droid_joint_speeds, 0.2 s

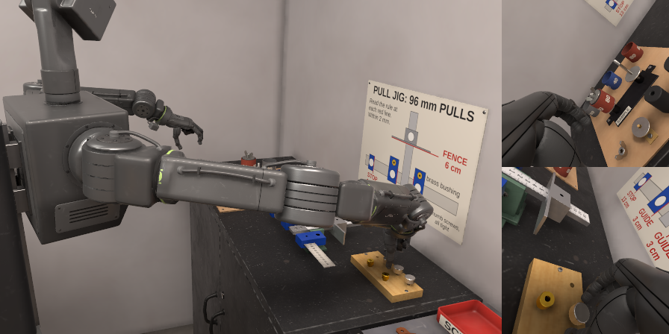R joints 85 46 -107 53 130 -44 -53, 648 -337 36, 0 0 -100, 74 67 0, 21, tips 13 16 104, 12 63 106, 5 36 62, -8 34 55, -18 33 50. L joints 100 90 -104 118 61 -37 18, 513 379 161, 32 12 -94, -90 36 -26, 53, tips 12 -6 104, 20 -72 105, 5 -72 106, -8 -34 56, -18 -33 50. Torso joints 769. Base. Camera -132 -866 561, 55 77 -33, 81 -58 2

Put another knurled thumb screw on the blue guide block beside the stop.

[0.00, 0.00, 0.00, 0.00, 0.00, 0.00, 0.00, 0.83, -0.001, 0.026, 0.000, 0.000, -0.042, -0.005, 0.000, 0.000, 0.000, 0.000, 0.000, 0.000, 0.000, 0.000, 0.000, 0.00, 0.00, 0.00, 0.00, 0.00, 0.00, 0.00, 0.34, 0.000, 0.000, 0.000, 0.000, 0.000, 0.000, 0.000, 0.000, 0.000, 0.000, 0.000, 0.000, 0.000, 0.000, 0.000, 0.000, 0.000, 0.000, 0.00]
